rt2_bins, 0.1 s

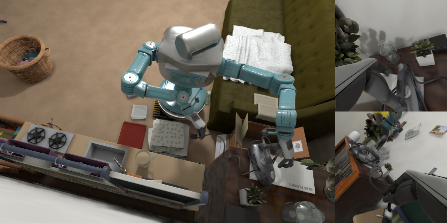R 620 154 828, 40 36 -84, 62 57 54, 1, tips 17 37 126, 23 53 126, 5 52 124. L 679 485 922, 6 -6 -100, -70 -72 0, 85, tips 15 4 125, 21 -94 128, 4 -97 125. Camera 1023 14 1798, -46 -6 -89, -23 97 5

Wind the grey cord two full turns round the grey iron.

0 128 128 128 128 128 128 255 128 128 128 128 128 128 128 128 128 128 127 128 137 133 90 30 128 128 128 128 128 128 128 128 128
